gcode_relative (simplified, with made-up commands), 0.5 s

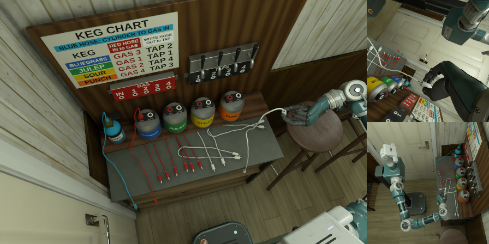R 483 -260 1224, 57 71 -40, -80 58 -12, 10, tips 13 33 124, 23 57 125, 7 59 125, -10 43 56, -22 42 51. Base. Camera 188 232 2057, 41 -12 -91, -29 -96 0

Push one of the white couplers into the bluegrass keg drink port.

G91 G1 X7.7 Y1.1 Z86.5 A-3.2 B-1.0 C-1.4 S0.0
M100 (thumb) 1.2 -0.1 0.0
